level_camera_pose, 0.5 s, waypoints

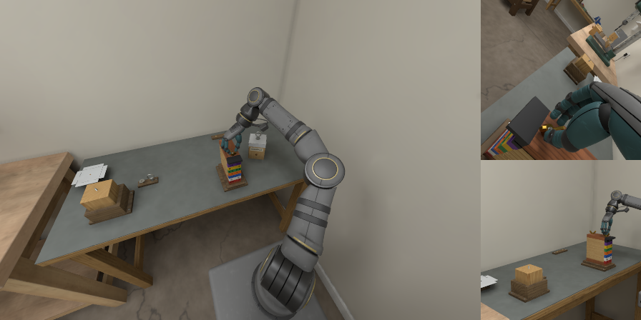R -31 418 492, 0 100 0, -94 0 -35, 15, tips 12 25 105, 20 53 105, 5 54 105. Base. Camera 631, 0 69 72, 100 0 0
R492605373500600500406500465015t500500500i500500500m500500500 B500500500

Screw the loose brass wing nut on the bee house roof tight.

R491606373500600500428500569016
